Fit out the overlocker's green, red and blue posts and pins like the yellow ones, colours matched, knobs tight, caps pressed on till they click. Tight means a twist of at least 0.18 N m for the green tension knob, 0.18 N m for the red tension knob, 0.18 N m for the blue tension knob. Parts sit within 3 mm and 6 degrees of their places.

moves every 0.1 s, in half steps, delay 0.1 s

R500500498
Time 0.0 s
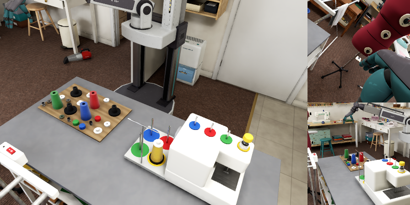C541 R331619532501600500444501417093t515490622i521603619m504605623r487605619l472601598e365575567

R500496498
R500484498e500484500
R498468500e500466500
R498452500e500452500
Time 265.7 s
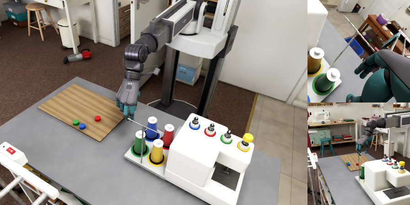C541 R481652406501600502476503403045t515517622i524578623m506578623r491531578l482532570e495599454

R397538537498512502500
R399540537498512500500
R401540536498512502500
R403544536500510502500
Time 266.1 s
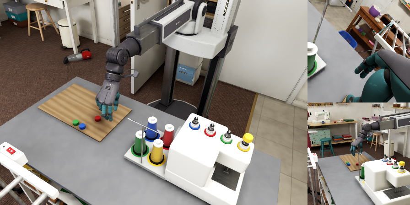C541 R460660413501600501468501405046t515517622i524579623m506578623r491531579l482532570e480607460

R406542533500510502500
R410546532500510502500
R416548531498510502500
R422550530498508500500
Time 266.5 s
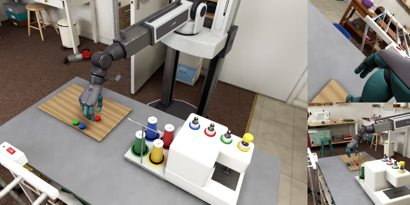C541 R441670420501600500462500408046t515517622i524579623m506578623r491531579l482532570e465615465

R426552528500506500500
R435558522
R444562518
R464560515
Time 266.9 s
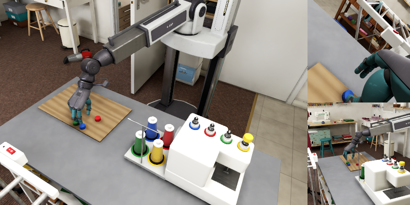C541 R428682425501600500460500409046t515517622i524579623m506578623r491531579l482532570e453626468

R479550508
R491530504
R496510501
hold
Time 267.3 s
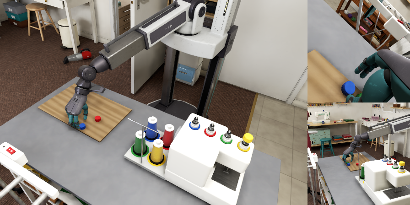C541 R425689426501600500459500409046t515517622i524579623m506578623r491531579l482532570e450632469

hold
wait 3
R502500498
hold
R500502500
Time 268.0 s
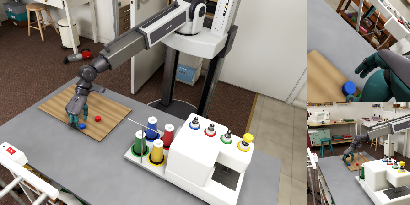C541 R425689426501600500460500409046t515517622i524579623m506578623r491531579l482532570e451632469

hold
hold
R500514500
R498526500
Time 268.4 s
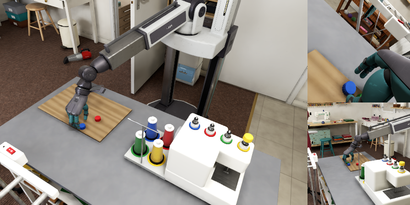C541 R425690426501600500459500409046t515517622i524579623m506578623r491531579l482532570e451633469

R498532500
R498526500
R500516500
hold
